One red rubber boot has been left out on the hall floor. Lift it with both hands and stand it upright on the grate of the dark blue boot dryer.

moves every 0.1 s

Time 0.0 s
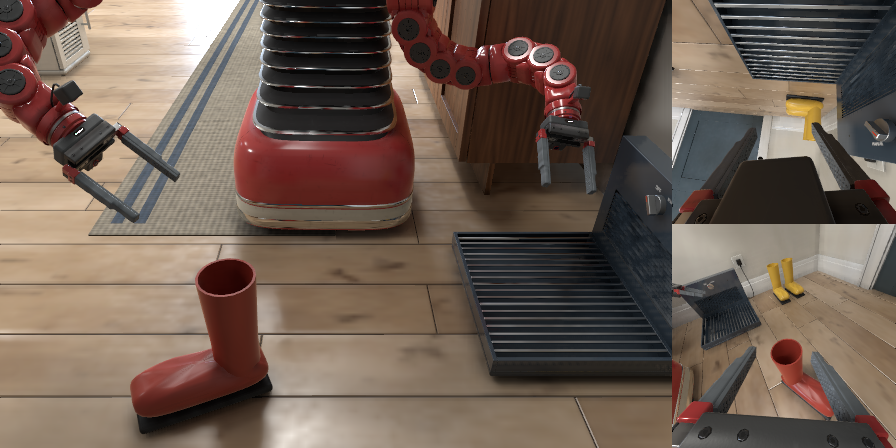C535 R434603424580553472453525415080e395540480 L609630477491553416598518500080e572599559

R500501500
R499503499499499501500 L496499493500502499500
R501505499497496502500 L490495482499505498500
R503509500495493504500 L483491467498508496500
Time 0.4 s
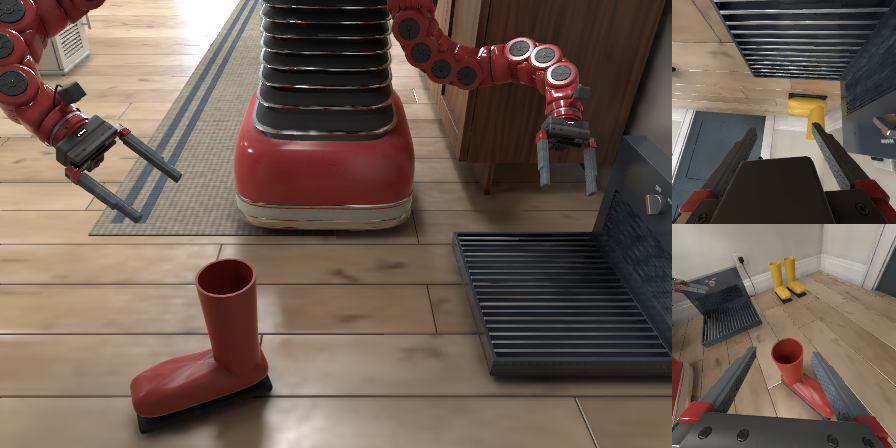C535 R435604424580554473456523413080e395541480 L607629473488553416599516497080e572598557

R505512500494491506497 L477488455497511494500
R506514500493490506500 L471486447497514492500
R506516500493490506497 L468485445497515491497
R505516500493491506500 L465484445496515490500
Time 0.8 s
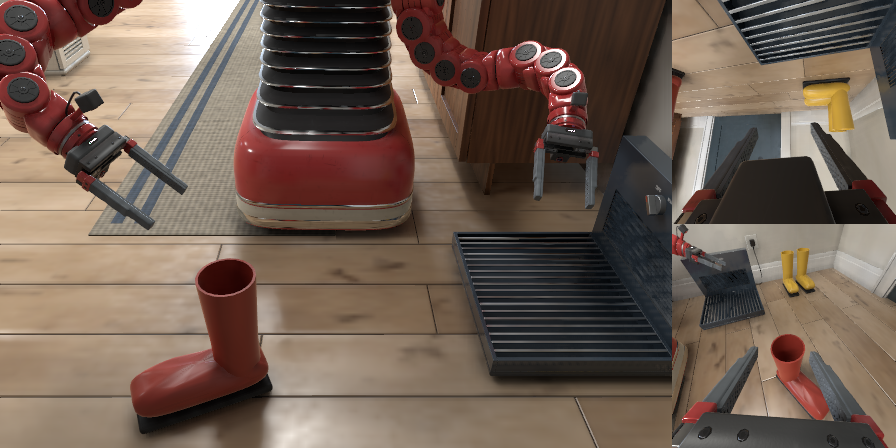C535 R437608424578558479466512407075e398546480 L597624454479551417598507479077e573596545

R505515500493492505497e510496493 L462484447495516489500
R505514501493492505500e509492490 L459485449495516488500
R504514502493492504500e508494493 L457486450494516487497
R504513501494493504500e512497494 L453488453494517487500
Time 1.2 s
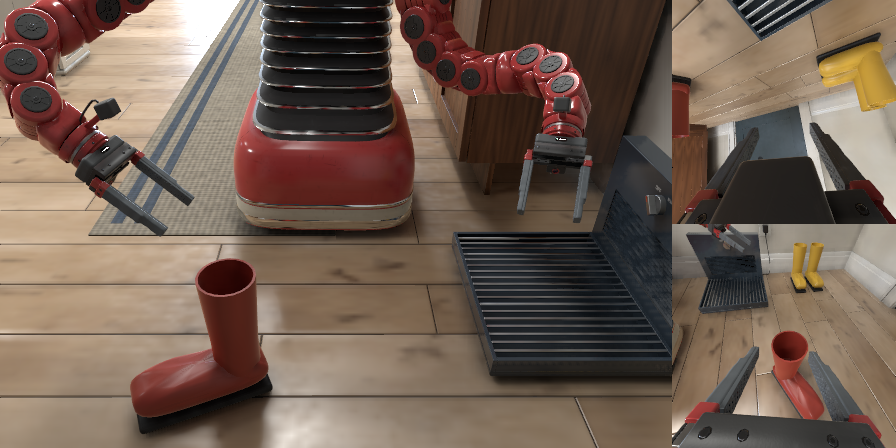C535 R440613425577561481475502403072e400548479 L582620435469550419591491460074e572593531

R503513500494495503495e513502496 L452490457493517487500
R503512500495497502500e515502498 L451489460493516486500
R502511502496498501497 L451490464492516485496
R502510503497499501500 L449492469492516485500
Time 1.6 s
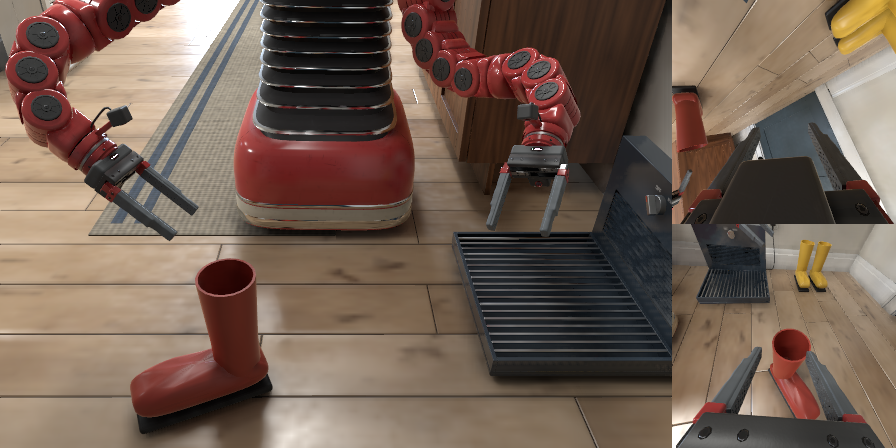C535 R441617426576562481479496402064e403552479 L565616421461549422578472444070e567590518

R501509502497500500500 L448495473492516485500
R501508502497501500500 L448495476491515485500
R500507502497502499496 L448495478491514484500
R500506503498503499500 L448496482491514484500
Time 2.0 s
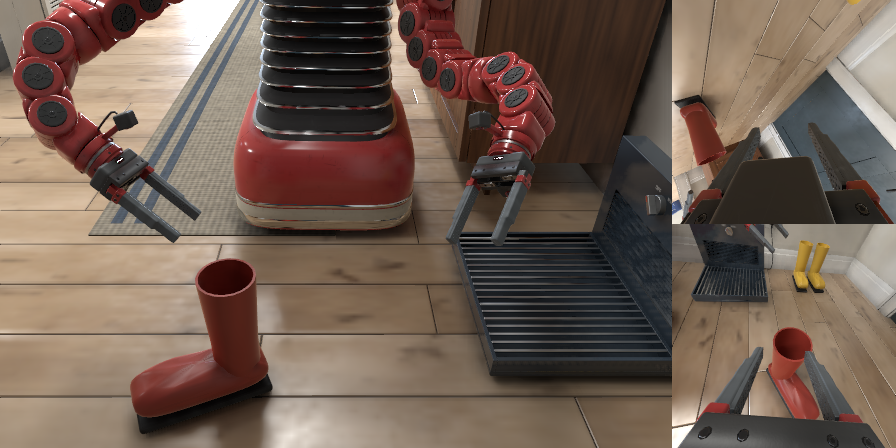C535 R442619428576560477477492403060e406551480 L546615412455549425559453434070e559588510

R500506504499504498500e510493502 L446498486491514484497
R498506503499505498500 L446499489490514485500
R497505504499506498497 L446500492490514485496
R497504503500507497500 L446500494490513485500
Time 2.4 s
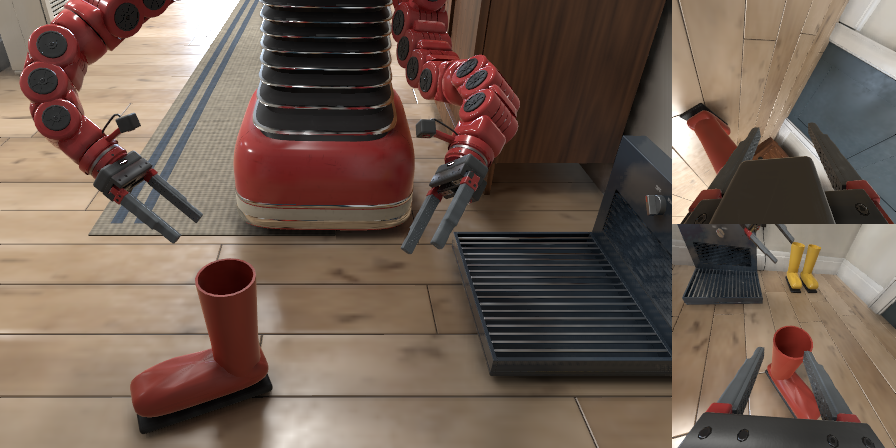C535 R441620429576558472471491405057e407551482 L529614408452549427539438432070e549588506

R498503504500508496500 L445502497490513484500
R497503503500509496500 L445503500490513484500
R497502503500509496500 L445503502490513484500
R496501503500510495500 L445504503490512484500
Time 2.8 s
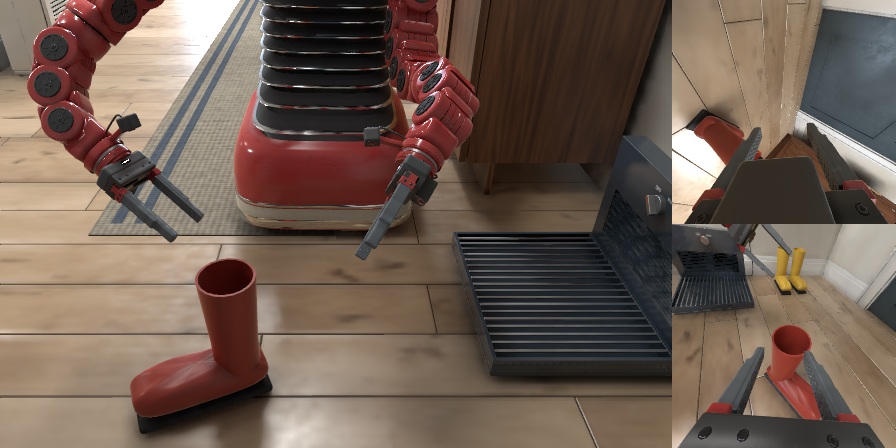C535 R441621430575554462459493409057e406549484 L507615407450550430511423437066e538588505

R495501504501510494500 L444504505489512484500e475504502
R494501504501511494500 L444505508489512484500
R494500504501511494500 L444505510489512484500
R495500503501511494500 L449505510491511486500
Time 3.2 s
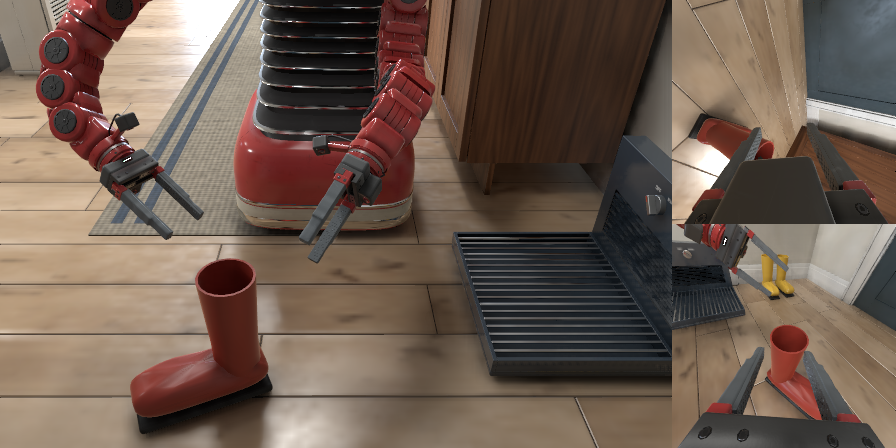C535 R439621432573549453447497415057e404549487 L486617410449551431486415448066e528589506

R495499502500509495500 L457506510492509488500
R497500502500506497500 L472504507495506492500
R498500500500503498500 L485502504497503496500
hold
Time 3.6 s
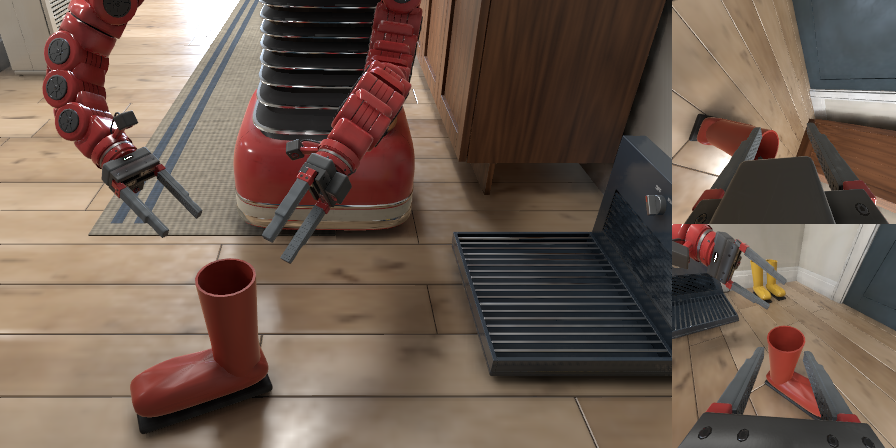C535 R438621432571546447441500419057e403548489 L477618412449552431475415455066e521590507

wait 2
R499501500
hold
R498502500
hold
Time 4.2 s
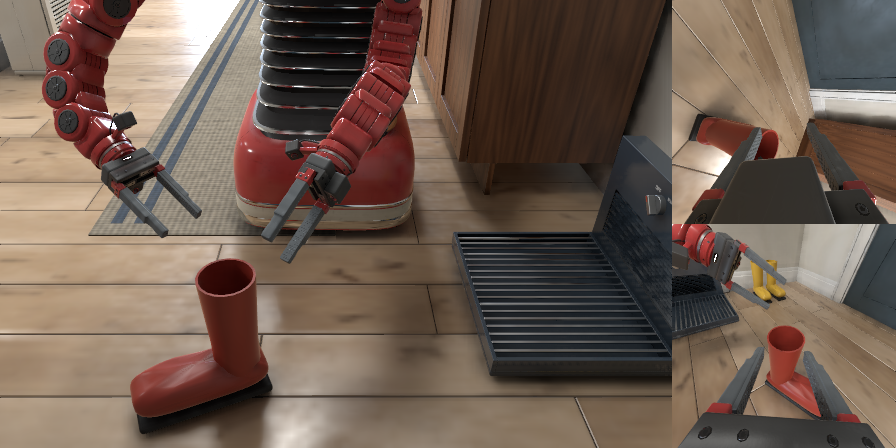C535 R438621432572546447441500419057e403549489 L477618412449551431474414455066e521590508

R498502500
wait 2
R499502500
R499506500e503499499 L500505501e504505500
R499513500e503506499 L500513501e504513500
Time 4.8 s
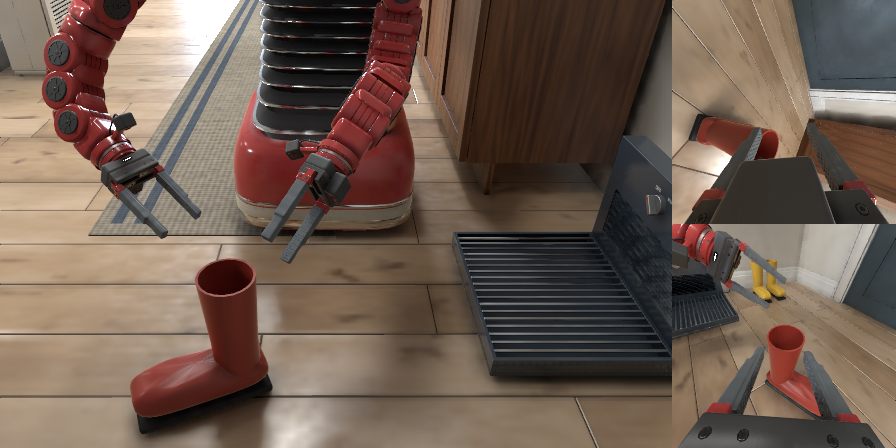C535 R438621432572546447441500419057e403550490 L477619412449551431475414455066e521590508

R499522500e503515499 L499522501e503521500
R499530499e503522498 L499529500e503526500
R499530499e503523498 L500529500e503527500
R499529500e502521499 L500528500e503527500
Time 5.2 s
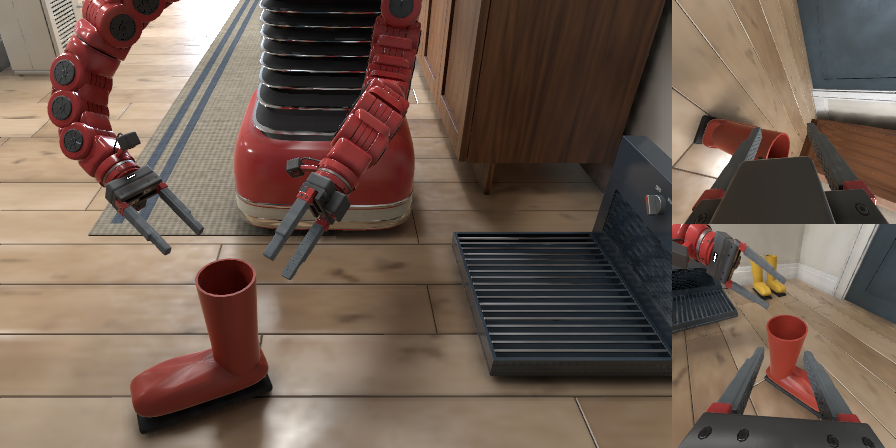C535 R438630432572546447441500419057e404559489 L477628412449551431475414455066e521598508

R499527500e502519499 L500526501e503526500
R499527500e502519499 L499526501e503525500
R499525500e502517499 L499524501e503524500
R499524500e502517499 L499524500e503524500
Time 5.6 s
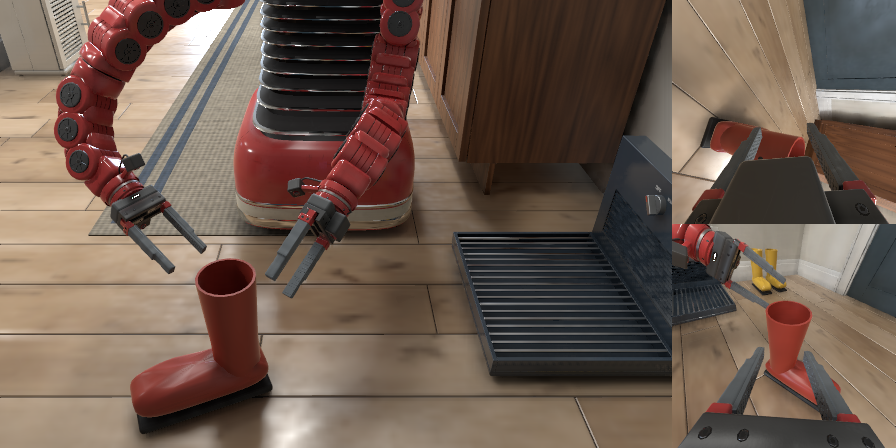C535 R438640432572546447441500419057e404568489 L477637412449551431475414455066e521607508

R499521500e501514499 L500521500e503524499
R500515500e501507499 L500514500e503519499
hold
hold
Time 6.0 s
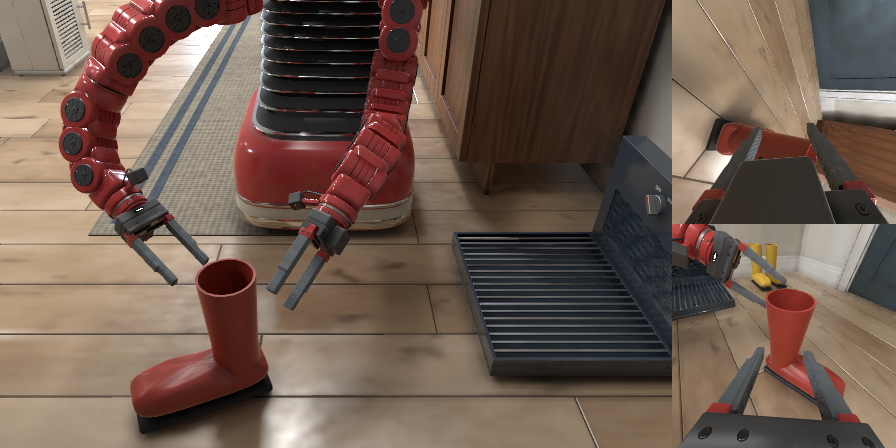C535 R438645432571546447441500420057e403573490 L477643412449552431474415455066e521614508

hold
hold
hold
hold
Re506498500
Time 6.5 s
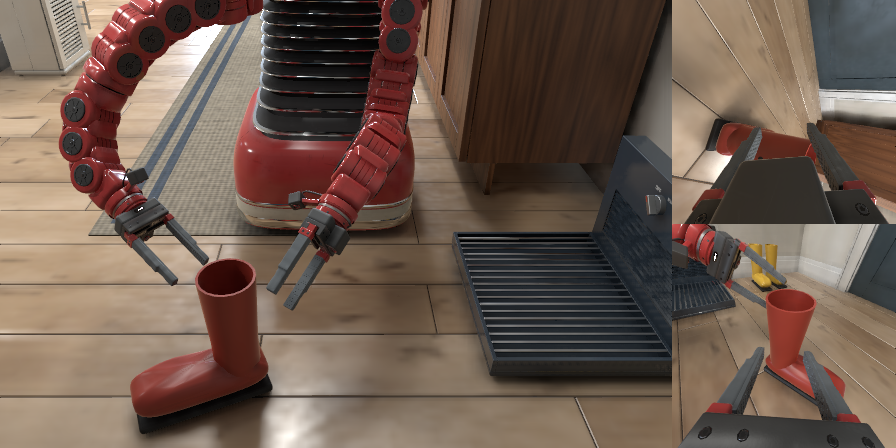C535 R438645432571546447441500420057e403573489 L477643412449552431475414455066e521614507

Re512500502
Re518505504
Re520506505
Re521510507
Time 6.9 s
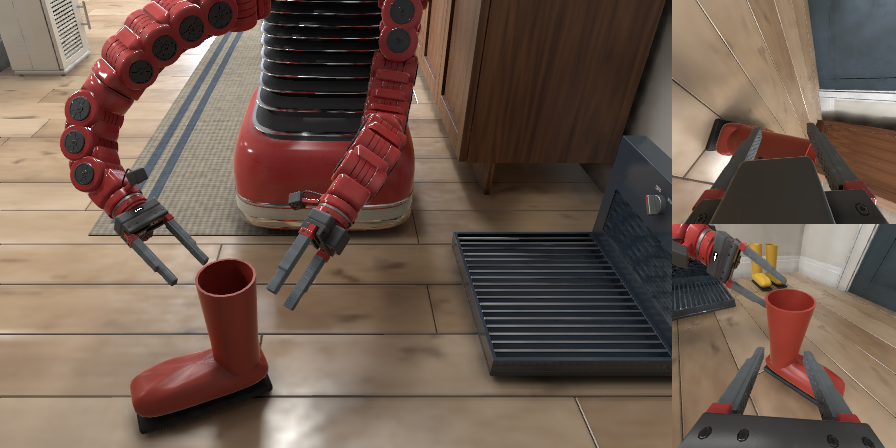C535 R438645433572546448441501419057e408576491 L477643412449551431475414455066e521614507

Re519510507 Le503501500
Re517511508
Re514510507
R499502500e513511510
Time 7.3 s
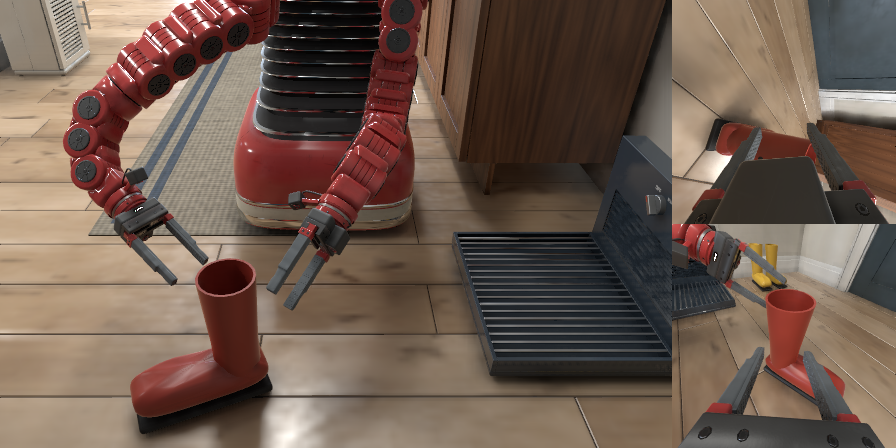C535 R438645432572546448441500419057e413581494 L477643412449551431475414455066e521614507

Re510507507
R499501499
hold
hold
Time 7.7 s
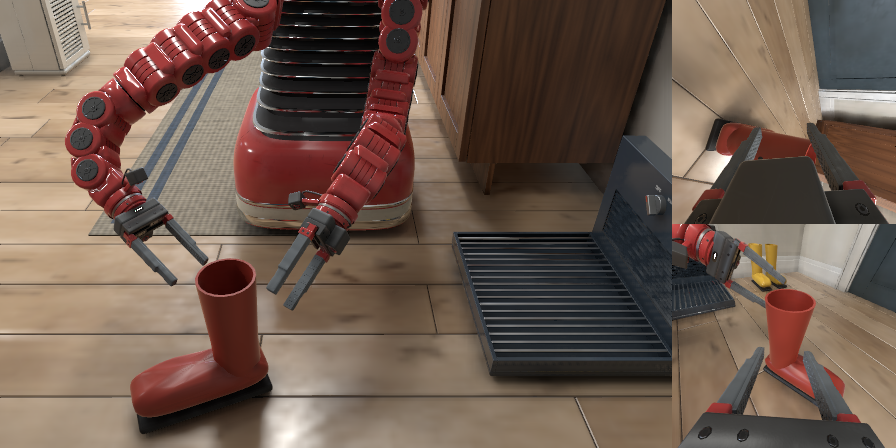C535 R438645432571546447441500419057e414584496 L477643412449551431475414455066e521614507

hold
R502505497 L495507492
R505509492e503500491 L490515484500499499500
R509514488499499499500e502503489 L483523477
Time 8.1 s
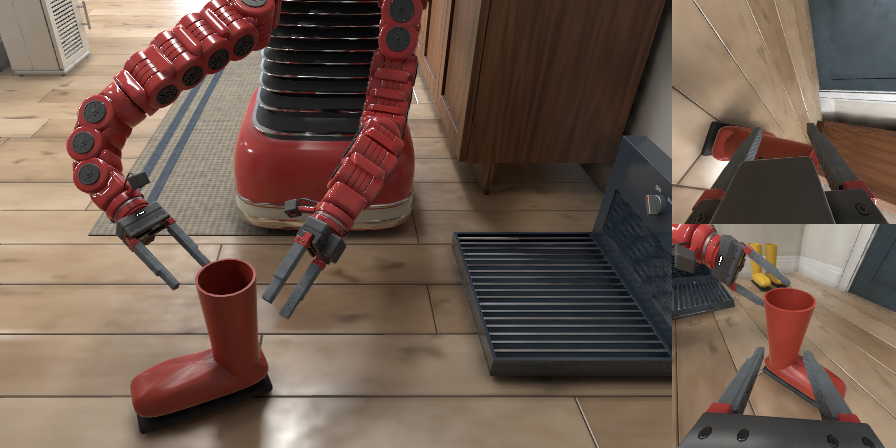C535 R439647431572546448441500419057e414585495 L475646408449551431474414455066e520613505

R512516486e504506488 L479527477500499500500
R514515487e508508490 L478526483500499500500
R515512488 L479520489
R515508488 L479514497
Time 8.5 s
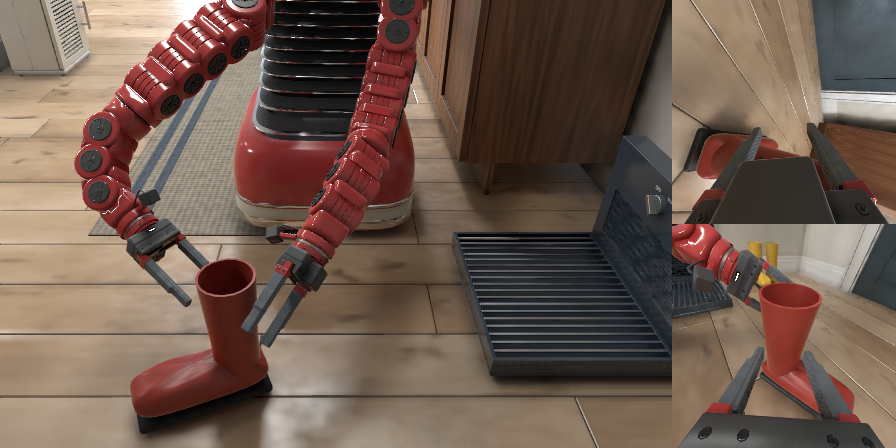C535 R444651427573545448442500419057e415589492 L468653402449551431475414455066e515611497

R515506487 L480510502
R513503489 L484506505
R509502492 L488504506
R506501494 L492502505
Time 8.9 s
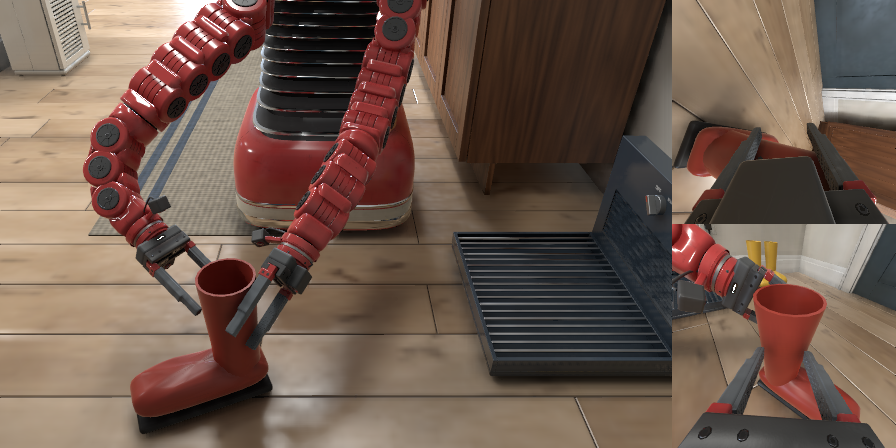C535 R449653423572545448441500419057e418590489 L462655403449551430475414455066e511610496

R504500496 L494500505
R505498496 L494499504
R505495496 L493496505
R506489496 L494490504
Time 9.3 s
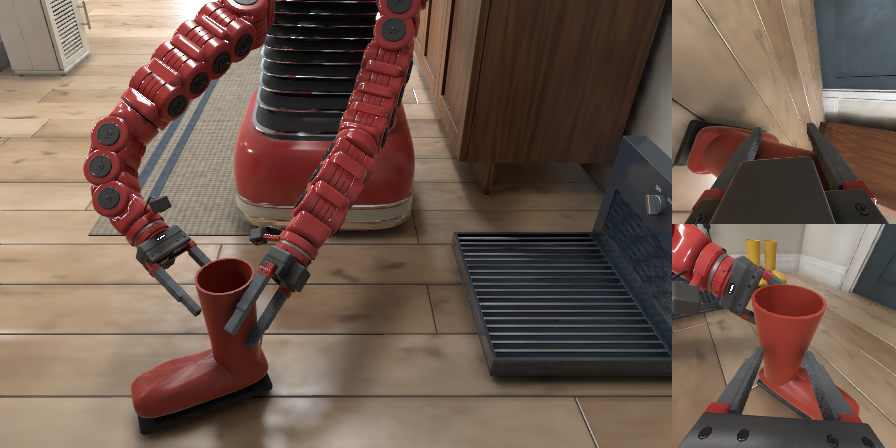C535 R449652422572546448441500419059e418589489 L461655403450552430475414455066e511610497

R506484496 L493484505
R506482497 L493482504
R506485498 L493483503
R506489497
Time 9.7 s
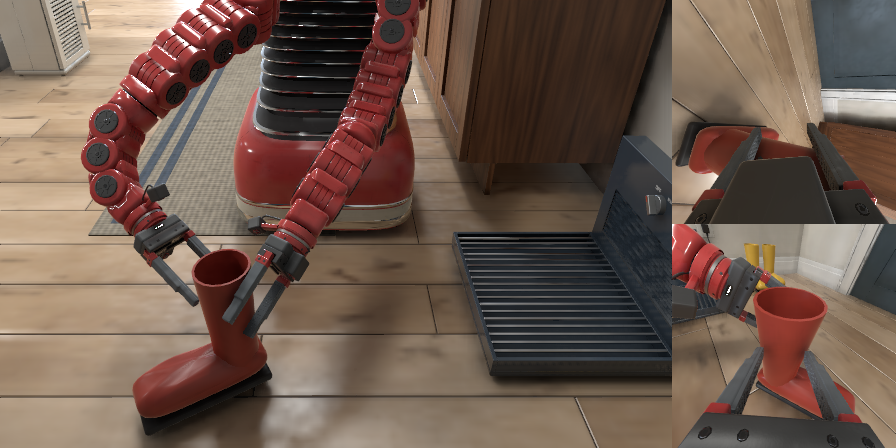C535 R449646422571546447440500420059e419583488 L461649404451552430474415455066e510610498

L494493503
hold
hold
hold
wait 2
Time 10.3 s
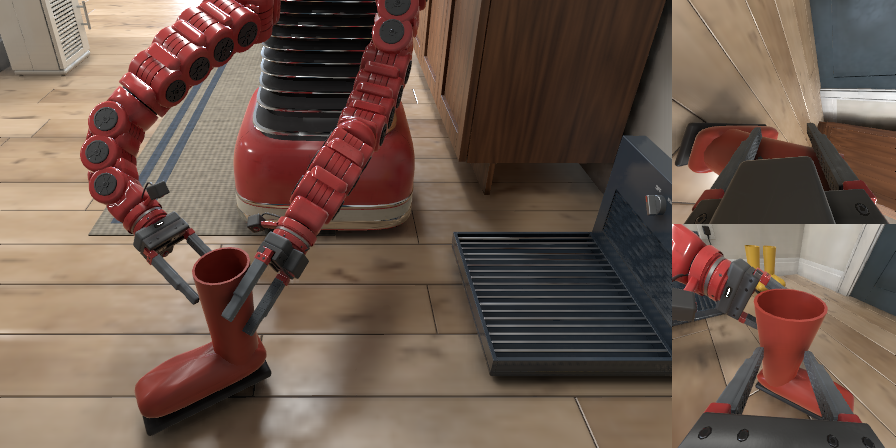C535 R449645421572546447441500419058e420581487 L461649404451552430474415455066e510609499

L494498502
Le497496501
hold
L495496502e497493501
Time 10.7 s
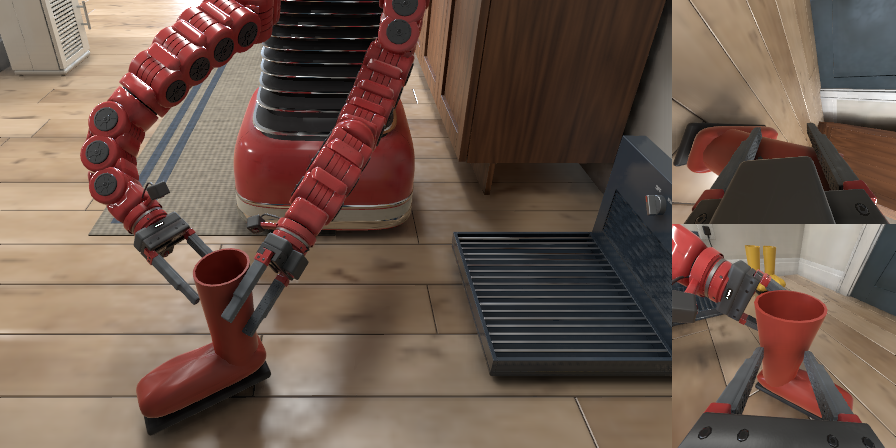C535 R449645421572546447441500419058e420582487 L461649404451552430474415455066e509609499

R504500499
Le500491500
hold
R504501499e504496498 Le504488497
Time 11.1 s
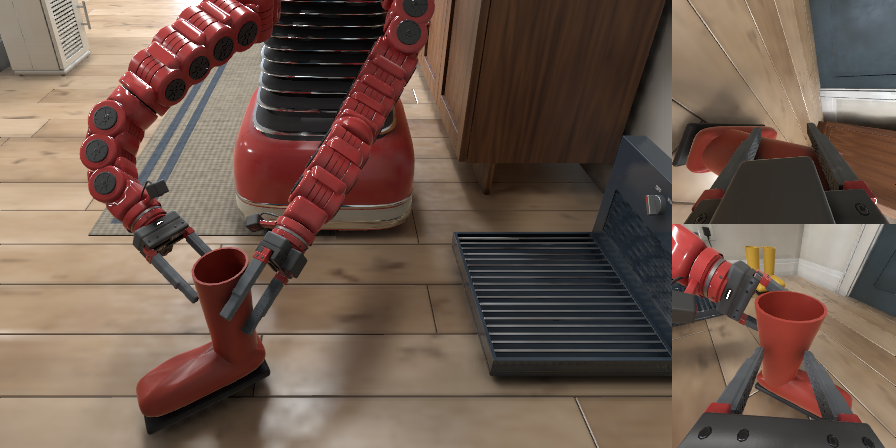C535 R449645421572545447441500419058e420581487 L461649404450552430474415455066e508606499

Re507501501 L495499502
Le505489496
L495499502e507488496
R504499498 Le511481493
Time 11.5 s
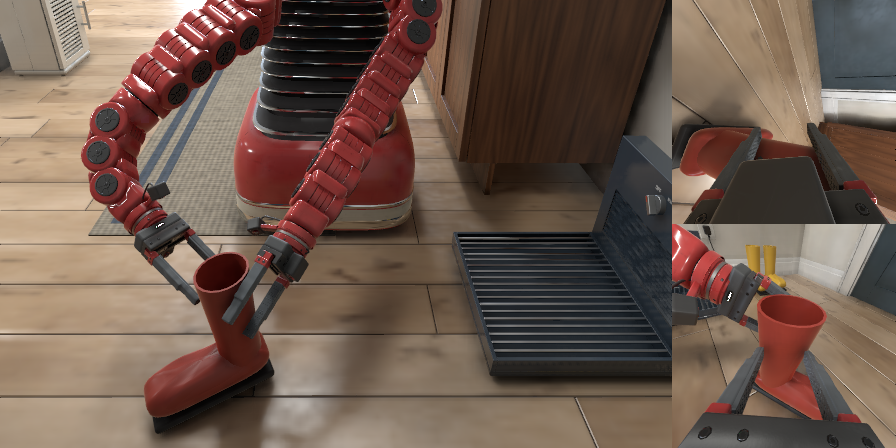C535 R449646422572546447441500419058e420583488 L461650404450552430475415455067e510604498

L495490501e512482493
Le514485491
R509499497500498500500 L501497502e515488493
R518497495500497500500 L512495499500499501500e515494499
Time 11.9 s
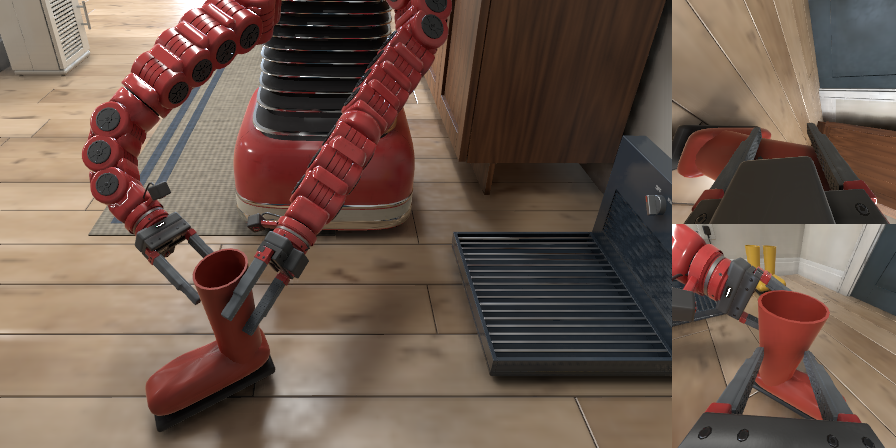C535 R450645421572546448441500419058e420582488 L462648404450551430474414455066e513599495

R532494493500495500500 L526494498501497501500e514499506
R546492490499494500500 L540491495501495501500
R556490490499492500500 L550489494500494501500
R561490490500491499500 L556489494500493501500
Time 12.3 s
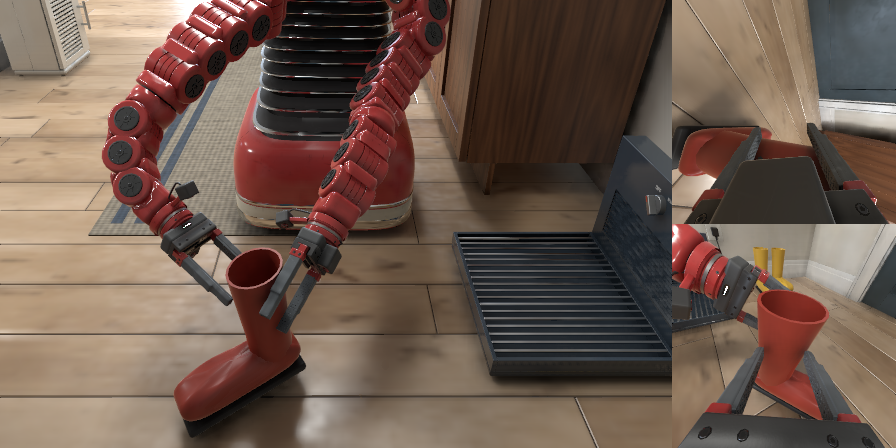C535 R465643418575546452446500416058e428579484 L478645402455552427477415453066e517600499

R564490492500490499500 L558490495500492501500
R565489494500490500500e540487484 L559489497500492500500
R566489497500490500500 L559489499499492500500
R566489499500490500500 L560489501499492501500
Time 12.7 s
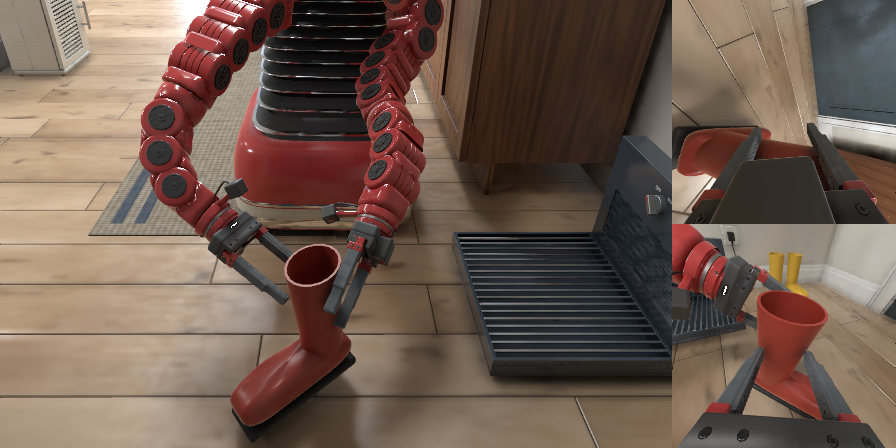C535 R487639416579547460454500411058e440574478 L501642401462552423482415451066e519600503

R566490501500489500500 L559489503499491501500
R566490504500489500500 L559490506500491501500
R565490507500489499500e539492489 L559490508500491501500
R565490510500489499500e541494492 L559491510500491501500
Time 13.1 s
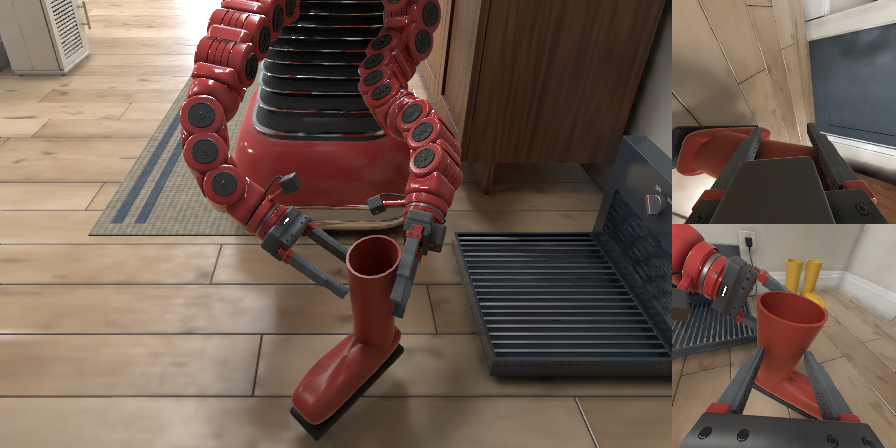C535 R509636417582547468464500407058e453570474 L524639404471552420488415449066e524601505

R565492513500489500500 L558491513499491501500
R564492515500489500500 L558491516499491500500
R563493518500488500500 L557492519500491500500
R561493521500488500500 L556493522500491501500
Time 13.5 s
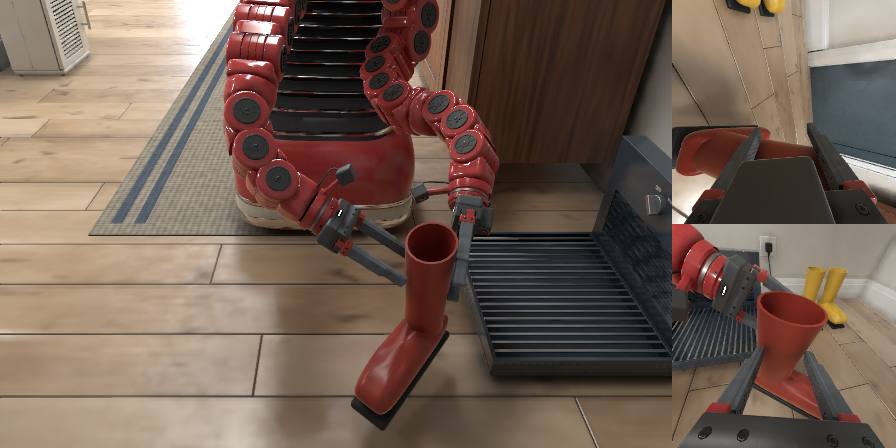C535 R530633421585548478475499403058e465567473 L547636410480552417493415448066e530602507

R560494525501489500500 L555494525499491501500
R559494528501489500500 L554494527499490501500e518503510
R557495530500489500500 L552495529499490501500e518503510
R557495532500488500500 L552495532500491501500e520502510
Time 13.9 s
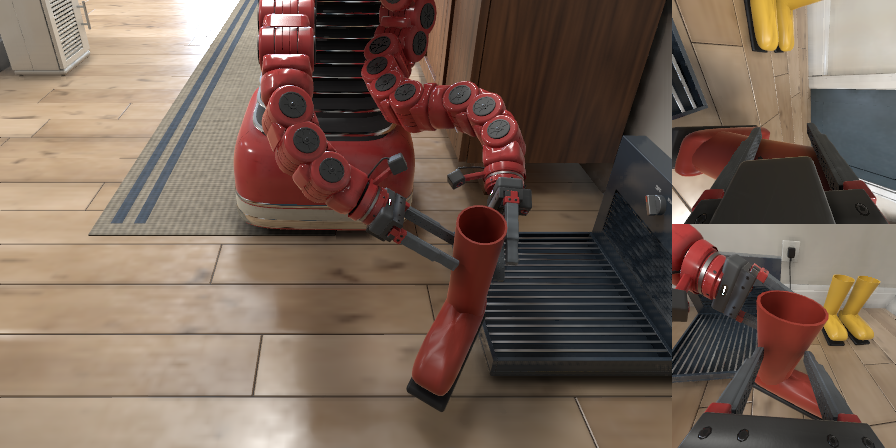C535 R550632430586549487486500401058e477564473 L567634421489552415500414448066e535603511

R555496535500488500500 L550497535500491500500
R554496538500489500500 L549497537500491500500
R551497540500489500500 L546498539499491501500
R549499543500489500500 L545498541499491501500
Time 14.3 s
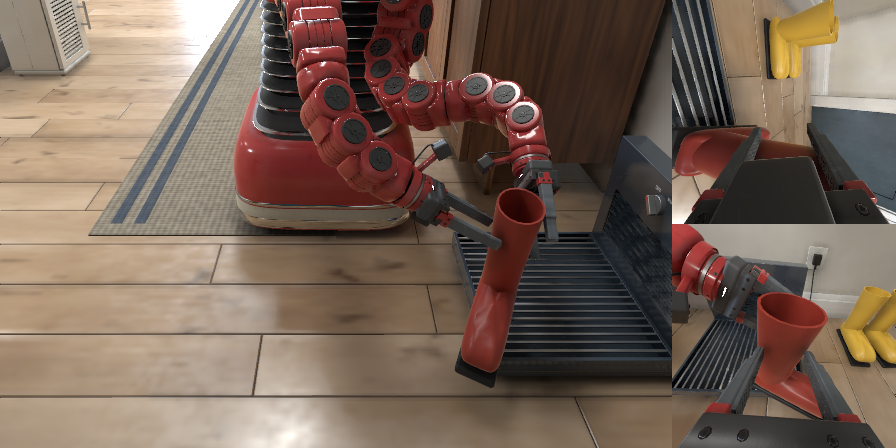C535 R568631442587549497497499400058e489562475 L586634435499552414505415448066e542604516

R547500545500489501500 L543499543499492501500
R546500547500489501500 L541499545500492500500e519504515
R544499548501489500500 L540499547500492500500e518499512
R542499550501489500500 L538499548499492500500e518498512
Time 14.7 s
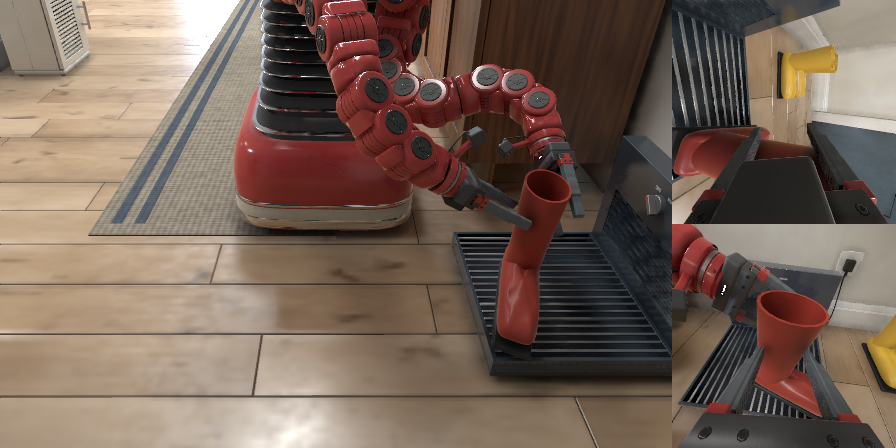C535 R583631458586550507508500400058e501560480 L602634452508552415510415449066e547605522

R540499551500490500500 L536500549499492501500e519498512
R539500552500490500500 L535500550499492501500e521500514
R537501552500490500500 L533501549500492500500
R533505550500491500500 L529505547500493500500
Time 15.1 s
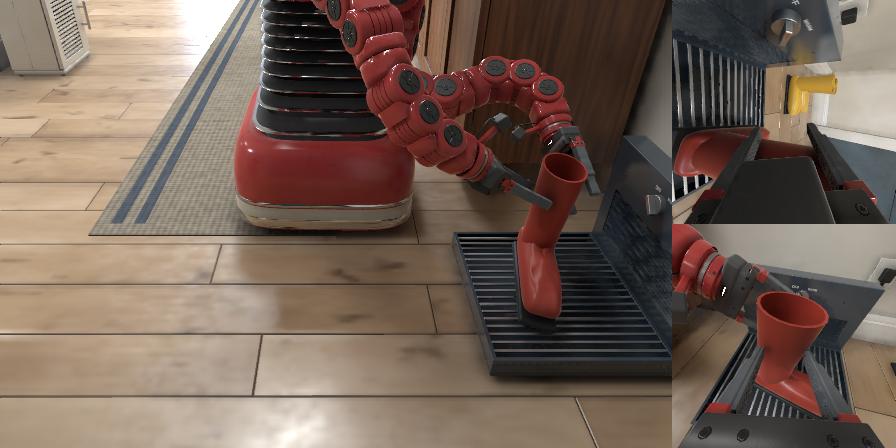C535 R596631474585550515517500401058e511559487 L615634471516552416515415450066e554605527

R526509543500492500500 L523509539500494500500
R518514532 L514513527
R510517520 L506517514
R505518512500497500500 L501519506
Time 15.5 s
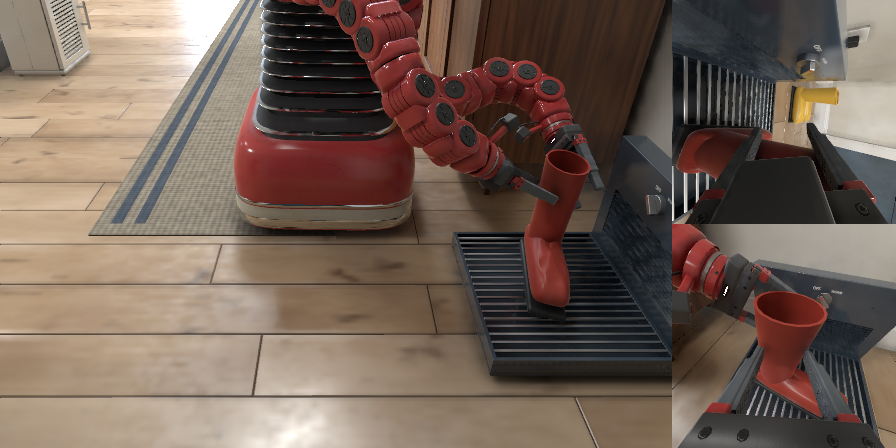C535 R601635483584551519522500402058e517563492 L621638480520551416517414452065e558607532

R502516506 L498517501
R501510503 L496512499
hold
R502501500500501499500 L495505496500500500500
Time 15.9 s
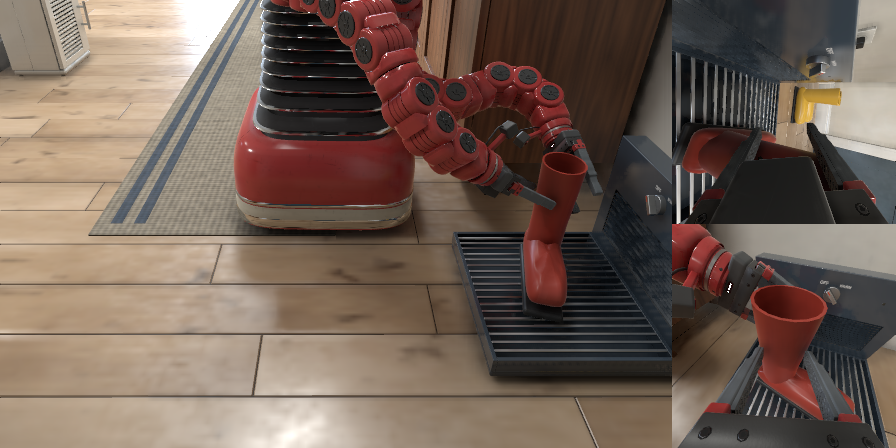C535 R601639485583551521525500403059e517568493 L622642482520551416518414452066e559609533

R502501500 L495504496
hold
hold
hold
R499500499500501500506 L498503497
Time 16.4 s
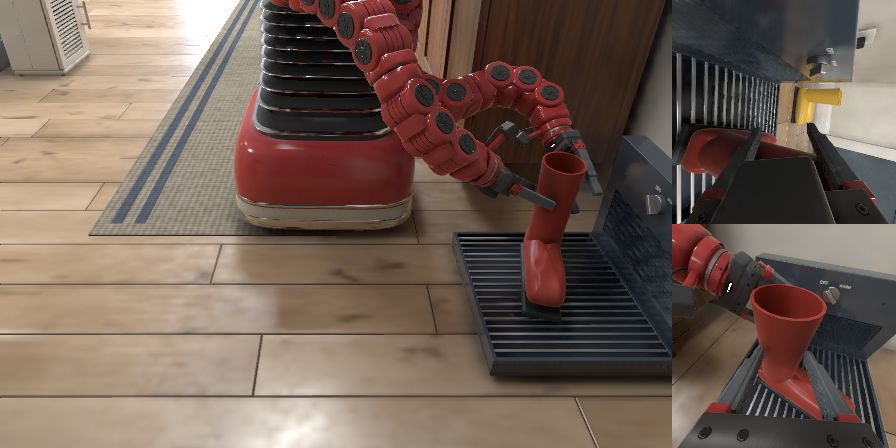C535 R601640485584551521525500403058e517569493 L622642482520551417518414451066e559609533

R494500498500501500513 L503503498
R488501497 L510502501
R483501496500501500507 L515500505
R480500496 L517499509
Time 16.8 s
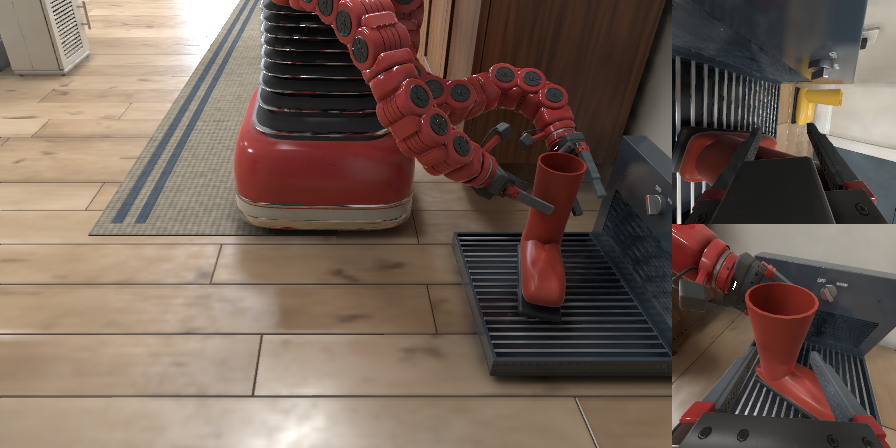C535 R598640484584550521524500403079e515567491 L625643481519551416518414452066e562609534

R481500496 L516499511
R486500498500500500500 L510499509
R491502500
hold
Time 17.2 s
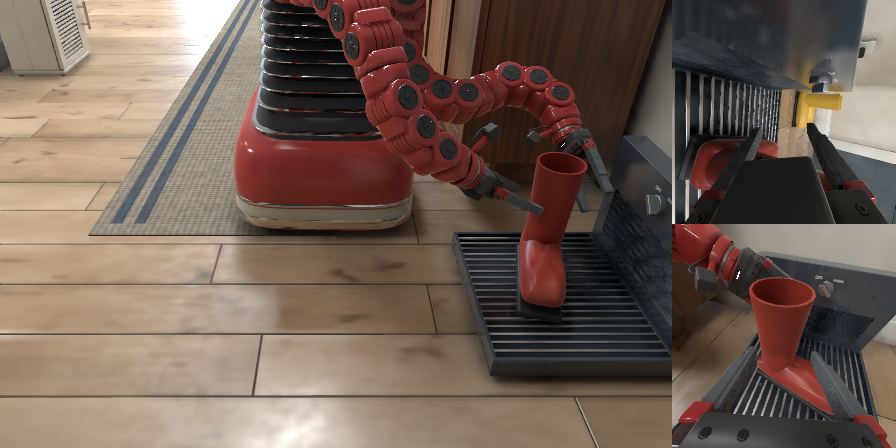C535 R593639483584550520523500403079e512565489 L629643485520551416518414452066e566609536

L500500500
hold
R499500501 L500499500
R500497501e504502505 L500496500e504498500
